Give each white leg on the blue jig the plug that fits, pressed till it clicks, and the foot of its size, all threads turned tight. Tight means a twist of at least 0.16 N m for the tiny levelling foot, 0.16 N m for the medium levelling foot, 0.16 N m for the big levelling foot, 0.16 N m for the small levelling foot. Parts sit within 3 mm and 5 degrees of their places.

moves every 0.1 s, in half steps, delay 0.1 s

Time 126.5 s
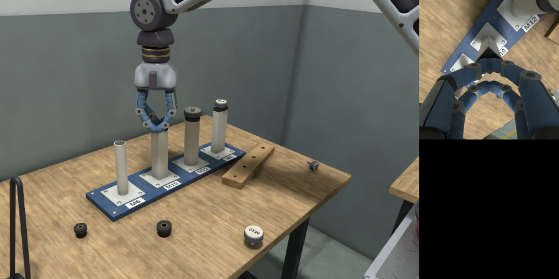C526 R473579436500600500600500498000t518496645i518505646m482505645r482496646e553479403

R501532498t500530478i500457464m500458465r500543463
R501540498t500537470i500450451m500451451r500550449
R503546500
R504546501t500535472r500549450
R504544501i500450453m500452453r500549451
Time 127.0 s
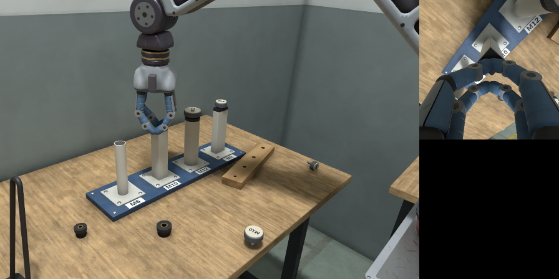C526 R473580436499600502600501498000t518498643i518506645m482505645r482496646e553479403

R504530501t500526482i500458468m500460467r500540466
R504512501t500508496i500481491m500483490r500517490
R504496501t500494503i500502501m500503501r500496500
R504482501t500493503i500505502m500506501r500494501
R502482501i500505501m500505501
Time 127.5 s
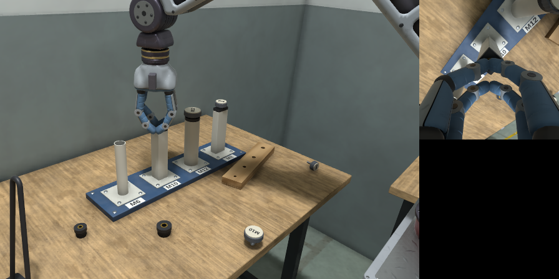C526 R474578436500600500600500498000t518492646i518507646m482507646r482493646e554479403

hold
hold
hold
R507484493502490504500t500498500i500502500m500502500r500498500
R520470482504476508500t500495500i500505500m500505500r500495500
